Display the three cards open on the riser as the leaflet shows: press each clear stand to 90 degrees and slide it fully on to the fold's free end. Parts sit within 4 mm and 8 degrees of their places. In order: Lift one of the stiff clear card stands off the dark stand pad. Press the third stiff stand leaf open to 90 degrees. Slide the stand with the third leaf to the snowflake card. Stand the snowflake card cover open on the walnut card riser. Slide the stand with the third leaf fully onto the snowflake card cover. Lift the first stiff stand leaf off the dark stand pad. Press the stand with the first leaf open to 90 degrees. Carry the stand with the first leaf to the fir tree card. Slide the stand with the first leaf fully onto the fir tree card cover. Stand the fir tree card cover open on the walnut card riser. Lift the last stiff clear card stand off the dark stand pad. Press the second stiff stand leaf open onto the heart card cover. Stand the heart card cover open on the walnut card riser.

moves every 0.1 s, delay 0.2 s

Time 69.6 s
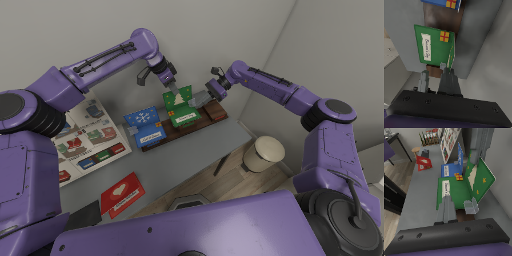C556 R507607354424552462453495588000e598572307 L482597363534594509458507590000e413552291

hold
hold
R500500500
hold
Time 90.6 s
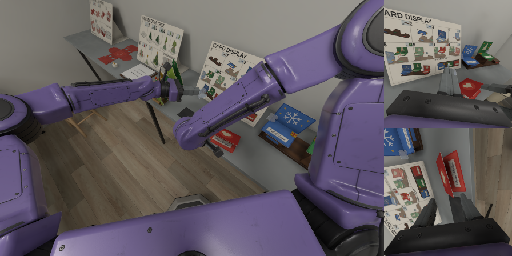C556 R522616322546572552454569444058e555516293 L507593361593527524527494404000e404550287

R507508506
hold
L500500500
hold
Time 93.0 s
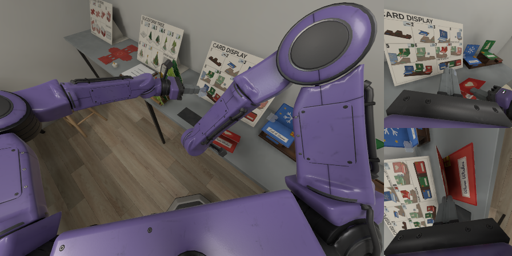C556 R530628331551562560466578448000e547523299 L507592362592530525528495404000e406548287

R503453503493500504500e550479481
R503446504492500505500e555480477
R503444504493500504500e550483475
R502447504495500503500e541487476
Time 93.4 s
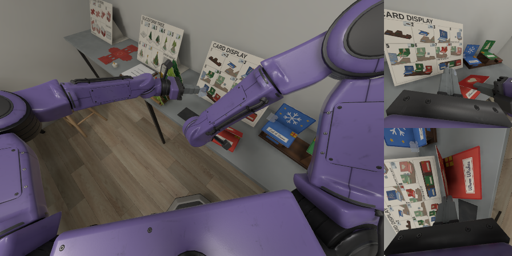C556 R530616332548568556463573443000e557517295 L507592362592530525528495404000e406548287

R501454502496500502500e530490479
R501464502e519492483
R501473501e511494487
R501484501
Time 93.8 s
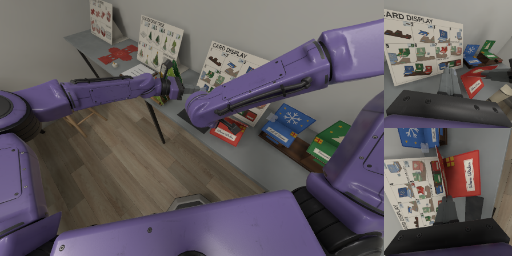C556 R531599333545573551460568439000e572512287 L507592362592530525528495404000e406548287

hold
hold
hold
hold
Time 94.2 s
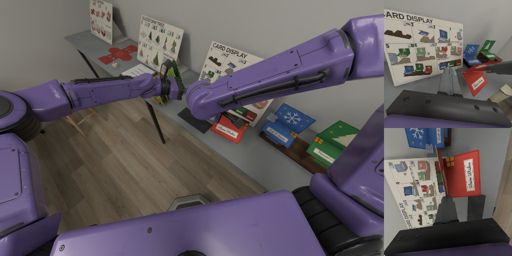C556 R531594334545573551460568438000e576511284 L507592362592530525528495404000e406548287

B500500498
B500500491
B500500481
B501500470
L502500500 B501500461
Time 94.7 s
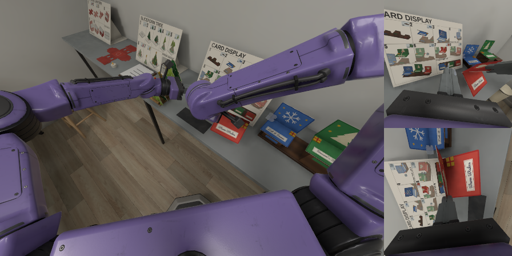C556 R531594334545573551460568438000e575511284 L507592362592530525528495404000e406548286

R501500500 B501500452
R501500499 L502500500 B501500443
B502500436
B502500430
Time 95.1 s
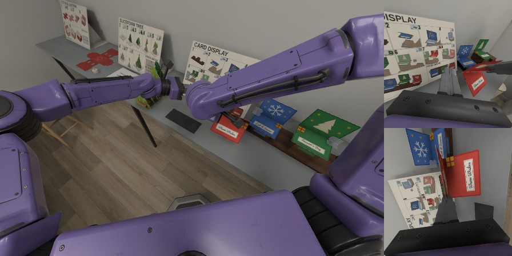C556 R531594334545573551460568438000e574511285 L507592362592530525528495404000e405548285

R501500500 L502500500 B502500425
B502500421
B502500418
B502500416
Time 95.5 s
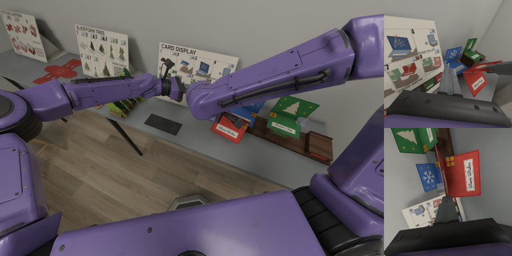C556 R532594333545573551460568438000e574511285 L508592362592530525528495404000e404548284

B502500416
B502500417
B502500419
B502500423
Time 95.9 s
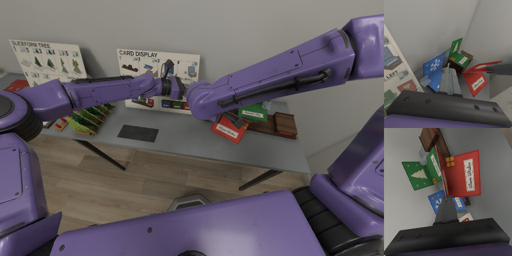C556 R532594334545573551460568438000e574511286 L508592362592530525528495404000e404548284

B502500428
B502500434
B502500440
L499499500 B501500449
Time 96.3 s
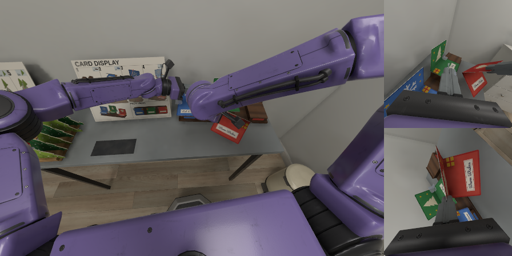C556 R532594334545573551460568438000e574511285 L508592362592530525528495404000e404548285

B501500458
L498499500 B501500467
B501500476
L498500500 B500500487
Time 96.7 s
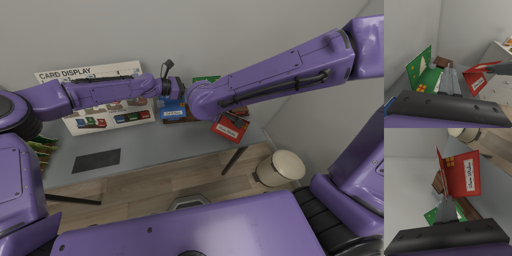C556 R532594334545573551460568438000e575511284 L508592362592530525528495404000e405548286

R498499500 L498500500
R498499500 L498500499
hold
hold
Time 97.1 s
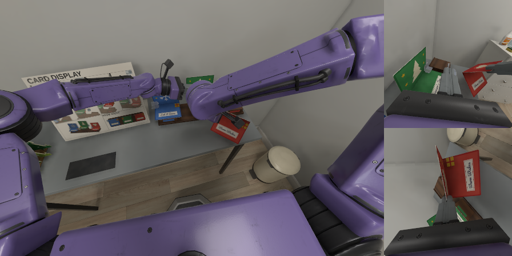C556 R531594334545573551460568438000e575511283 L507592362592530525528495404000e406548287

hold
hold
hold
R505496511498494500500
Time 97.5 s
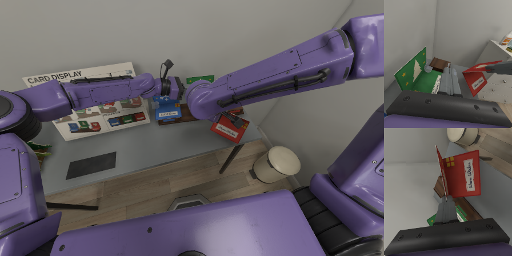C556 R531594334545573551460568438000e575511284 L507592362592530525528495404000e406548287

R510491523496487501500
R516487538494479502500
R521485548492474502500e563539508
R523487555492473502500e560546509
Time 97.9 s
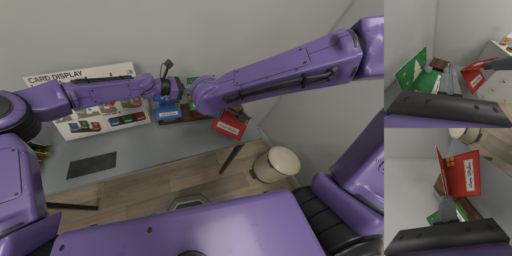C556 R533592338541575552465566433000e580512284 L507592362592529525528495404000e406548287

R522490559493473501500e551547509
R521495561494474501500e537544510
R519500562494475501500e526538511
R518503560494477501500e516532512
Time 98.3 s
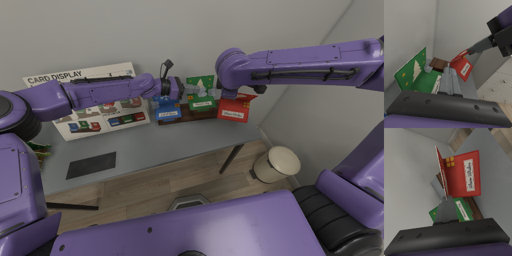C556 R539588355522581555486558420000e598525287 L507592362592530525528496404000e405548287

R517506557495479501500
R513510548496482501500
R510514537497486501500
R505517523
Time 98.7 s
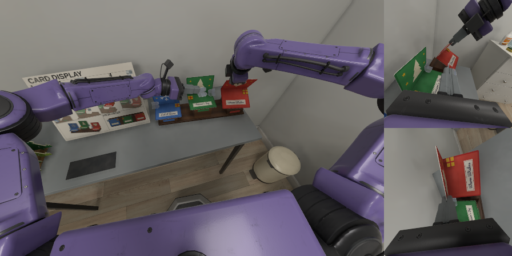C556 R546589375508585552506552415000e605537291 L507592362592530525528495404000e406548287

R502518511500496501500
R500513503
R499507500
hold
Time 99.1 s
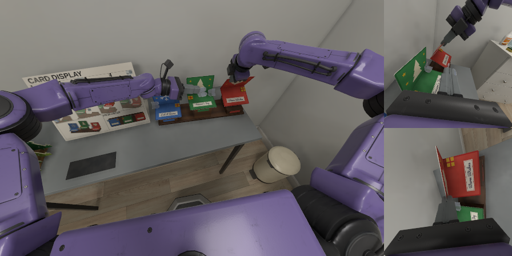C556 R548595382502586551514550415000e605541294 L507592362592530525528495404000e406548287

hold
hold
R500500500
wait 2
R500508500
R500515500
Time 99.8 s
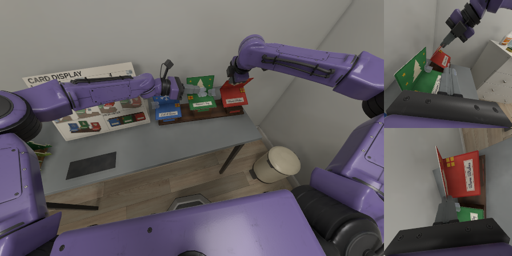C556 R547596382502586551514550415000e605542294 L507592362592530525528495404000e406548287

R500522500
R500524500e501509504
R500525499e500510505
R500525499e500510505
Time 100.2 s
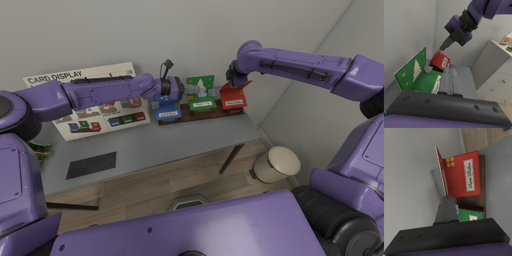C556 R548601383502586551514550415000e605543295 L507592362592530525528495404000e406548287

R500523499e500508504
R500520499e499506504
R500513500500500499500e499504503
R500507500499500499500
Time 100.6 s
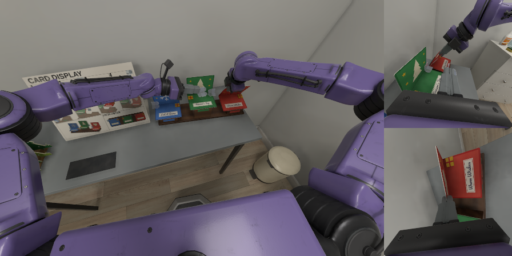C556 R548609382502586551514550415000e605546296 L507592362592530525528495404000e406548287

R499501503495500499500 L503502500
R499498507490501498500 L507505499500500501500
R499496511485501497500 L513508499501500501500
R498495514481500497500 L517511500501499502500
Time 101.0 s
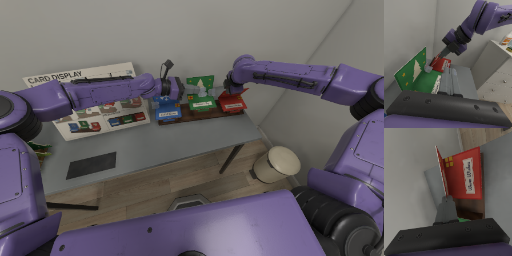C556 R548611383503587549515548413000e604547297 L508592362592530525528496404000e406548287

R497495516479500497500 L521514500501499502500
R497496517478500497500 L523515500501499502500
R496496517478500496500 L524515499501499502500
R496494515478500496500 L523515500501499502500
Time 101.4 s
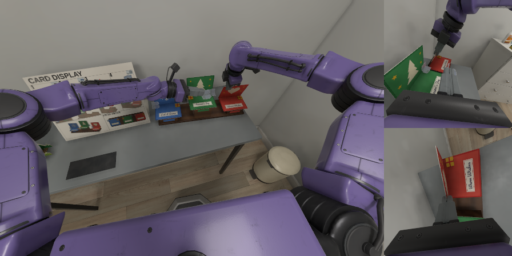C556 R547610387506595529515528405000e595545304 L513596362591531526528497404000e409550289

R498483502482500497500 L522513500501499502500
R501471487487501498500 L520511500501499502500
R506462469493503499500e514481487 L517508500
R510460456497504499500 L516506499
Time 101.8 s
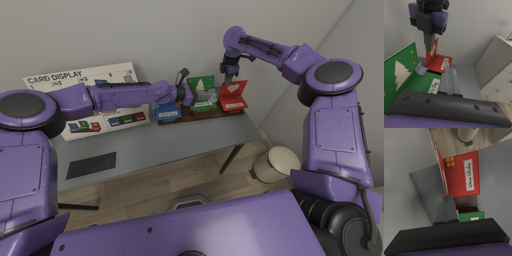C556 R546607390510599506516504401000e578547311 L521601362590533527529498404000e414552292

R512463451499504500500 L515506501501500501500
R510468454500504500500 L515506502
R508475463 L514505504
R506481472 L514504504
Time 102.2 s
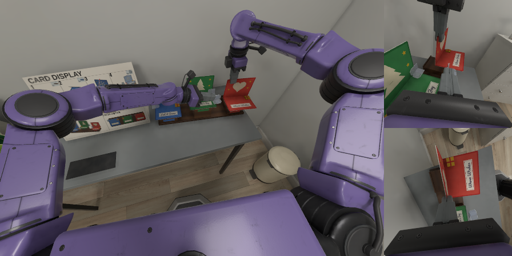C556 R549594378510599502512500401000e585540307 L526603362590534528530500405000e418554294

R503489483499501500500 L513503505
L513502504
L510502504
R500500499 L508502503
